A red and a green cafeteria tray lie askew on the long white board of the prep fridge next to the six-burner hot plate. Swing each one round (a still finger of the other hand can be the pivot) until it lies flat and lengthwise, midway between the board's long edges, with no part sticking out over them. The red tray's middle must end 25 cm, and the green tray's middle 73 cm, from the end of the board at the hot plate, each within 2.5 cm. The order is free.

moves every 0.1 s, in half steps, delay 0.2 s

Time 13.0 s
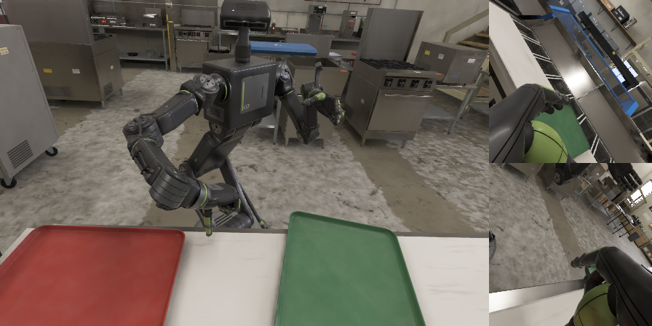C531 R497625383524597508559479578070t515488623i521606624m506540564r490537558l479538555e434587422 L567576461447503415415494552096t515512623i521394624m504394625r487393622l472396602e585640552

R608516508479450481500e609506480
R606518506479450483500e617498488
R594520505481456485500
R578522504483462485500
R556522505487470489500
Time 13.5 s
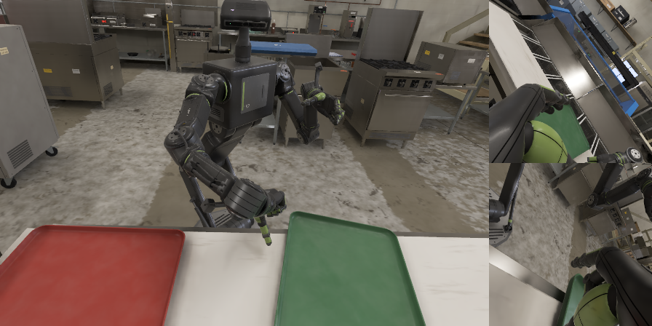C531 R527630383537593505513489599070t515488623i521606624m506540564r490537558l479538555e463591415 L567577462447503415415494552096t515512623i521394624m504394625r487393622l472396602e585640552

R536516506490480493500
R516508505494490496500
hold
hold
hold
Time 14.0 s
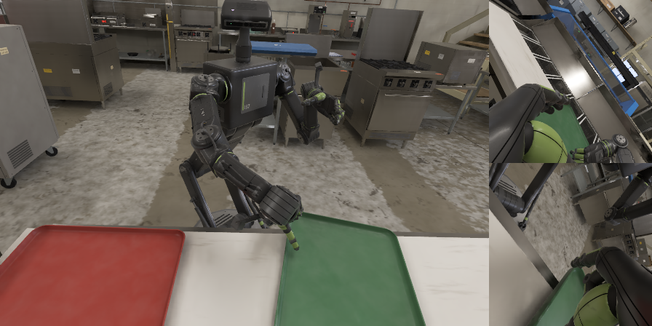C531 R539634383543590506492498600070t515488623i521606624m506540564r490537558l479538555e481589416 L567576462447503415415494552096t515512623i521394624m504394625r487393622l472396602e585640552

R502506506
R502514508
R500520506500506500500
R500522504500514500500
R498514504500524500500
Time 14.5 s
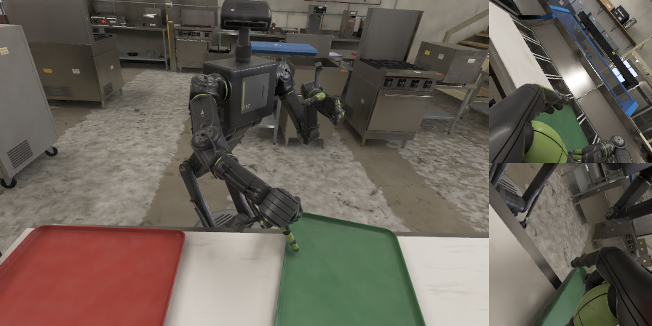C531 R539636384543590505493498600070t515488623i521606624m506540564r490537558l479538555e481591417 L567576462447503415415494552096t515512623i521394624m504394625r487393622l472396602e585639552

R498502504500532500500
R495496510500536500500
R497496518500536500500
R499496524500536500500
R500496528500538500500e430502506
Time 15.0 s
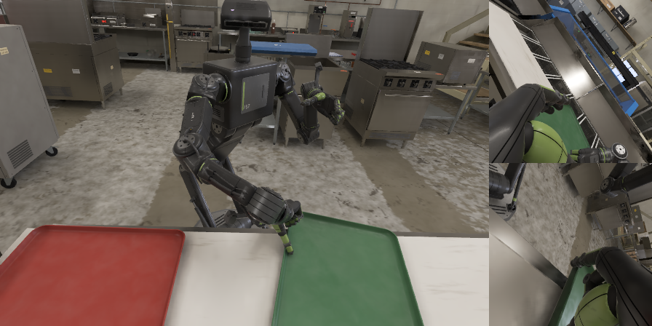C531 R539639385543590494518498598070t512488623i522606624m506540564r490537558l479538555e468596417 L567576462447503415415494552096t515512623i521394624m504394625r487393622l472396602e585639552

R504494528500538500500e437500509
R511496527500538500500e451502509
R515496521500538500500e462500508
R517496517500536500500
R521496515500536498500
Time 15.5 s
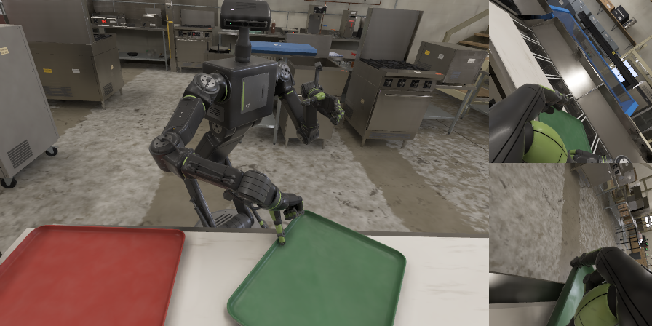C531 R540639391537590478554499584070t513488623i522606624m506540564r490537558l479538555e449598419 L567576462447503415415494552096t515512623i521394624m504394625r487393622l472396602e585639552

R525498511500538498500
R530498508500538500500
R532498504500536500500
R536498500500536498500
R536498496500538498500
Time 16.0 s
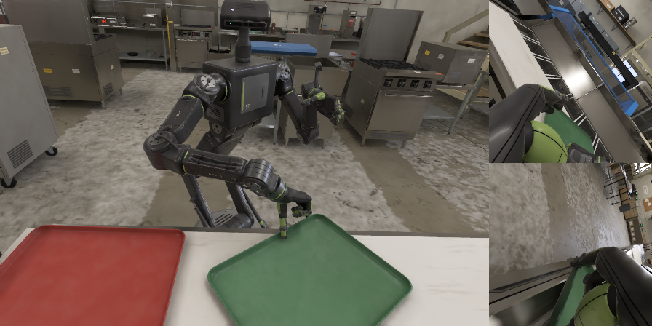C531 R547639393529590467577499564070t513488623i522606624m506540564r490537558l479538555e447597419 L566576462447503415415494552096t515512623i521394624m504394625r487393622l472396602e585639552

R538498494500538500500
R541498490500536500500
R543498486500536500500
R543498482500538500500
R539498480500534498500
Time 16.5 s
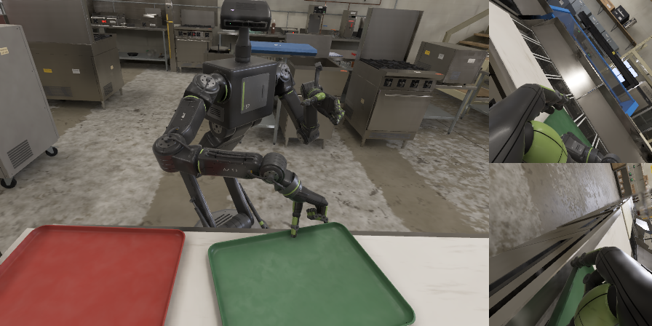C531 R557639390517590460593498536071t513487623i522606624m506540564r490537558l479538555e453598418 L567576462447503415415494552096t515512623i521394624m504394625r487393622l472396602e585639552

R533498482500528498500
R525498485500522500500
R518498493500514500500
R508496496498500498500
R502496500498488498500e498492498
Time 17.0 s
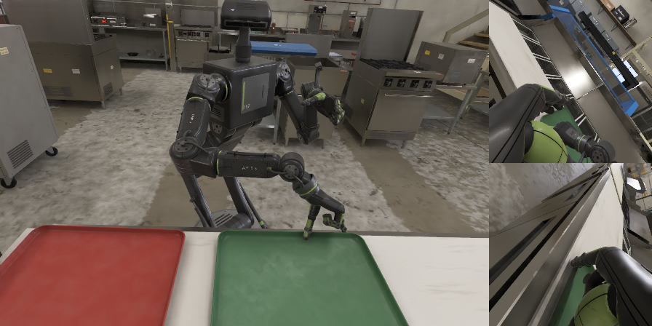C531 R566639385506590457599498511071t512487623i522606624m506540564r490537558l479538555e465600418 L567576462447503415415494552096t515512623i521394624m504394625r487393622l472396602e585639552

hold
R498496502500496500500
hold
R500496502
Rt500504501i500496501m500500518r500497516l502496511
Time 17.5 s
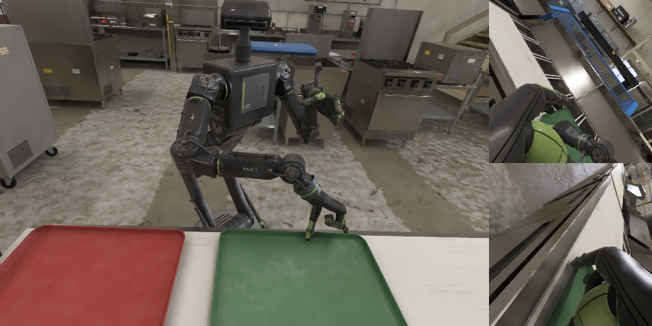C531 R566639384509590457599498516071t515487623i521606624m506540564r490537558l479538555e465599417 L567576462447503415415494552096t515512623i521394624m504394625r487393622l472396602e585639552

R500488504498494500500t500501500i500499500m499528554r498516552l500505539
R498478504498490500500t500499500i500501500m499562558r496566561l496538552
R498462504500490500500m499560536r497570541l491570532
R493446510502494498500l492559508
R481426525502502494500m500516499r501517497l499527495
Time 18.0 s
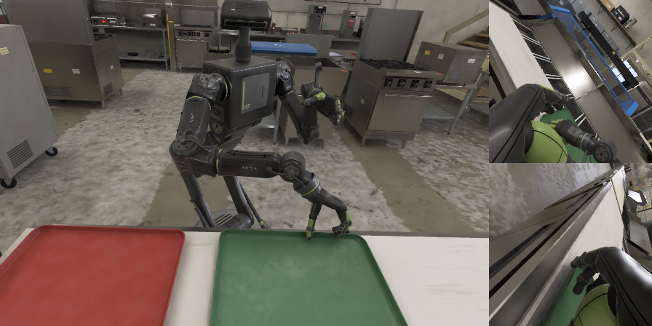C531 R566636384511590457598498521090t515488623i521605624m504580625r487575623l476557605e465598417 L567576462447503415415494552096t515512623i521394624m504394625r487393622l472396602e585639552

R464414542504510492500l501506497
R447420559505514490500l501504498
R438434569507514488500r500501500
R440450567507514488500
R449458559505512490500
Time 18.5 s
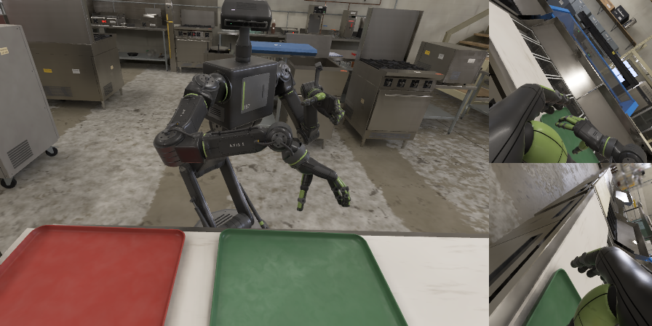C531 R555616396516590460598489514096t515488623i521606624m504607625r488606621l472604602e451591417 L566576462447503415415494552096t515512623i521394624m504394625r487393622l472396602e585639552

R461468546
R474474531502504498500
R489484515
R498494506502500500500
R500498504
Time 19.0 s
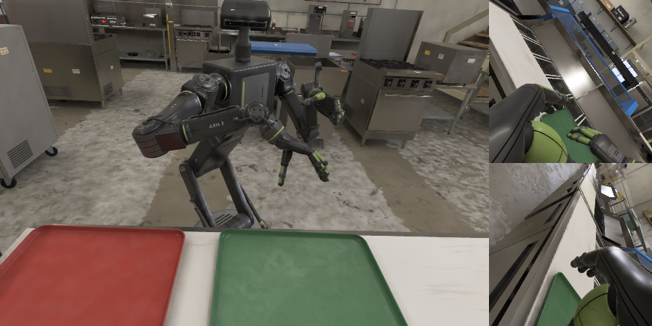C531 R546608406518590461598483507096t515488623i521606624m504607625r488607621l472604602e441588419 L567576462447503415415494552096t515512623i521394624m504394625r487393622l472396602e585639552

hold
hold
hold
hold
hold
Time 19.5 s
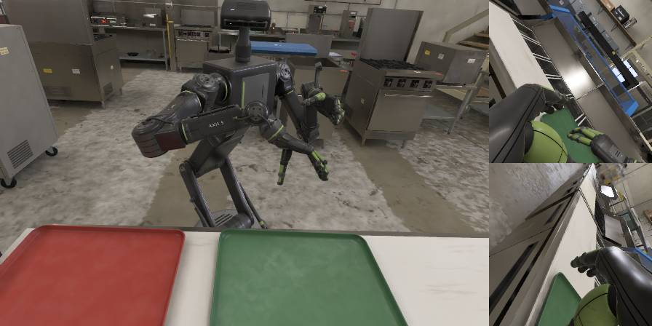C531 R546608407518591462598483507096t515488623i521606624m504607625r488607621l472604602e441588419 L567576462447503415415494552096t515512623i521394624m504394625r487393622l472396602e585639552

hold
hold
hold
hold
hold
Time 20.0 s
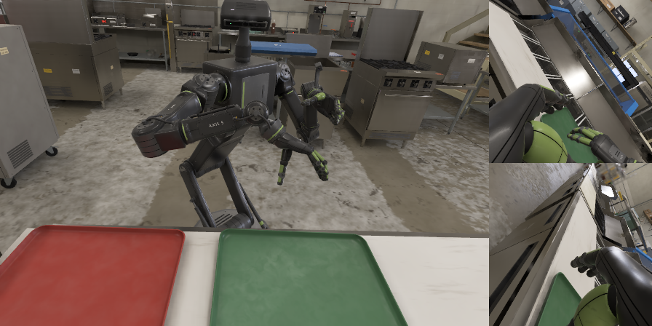C531 R546608406518591462598483507096t515488623i521606624m504607625r488607621l472604602e441588419 L567576462447503415415494552096t515512623i521394624m504394625r487393622l472396602e585639552

done
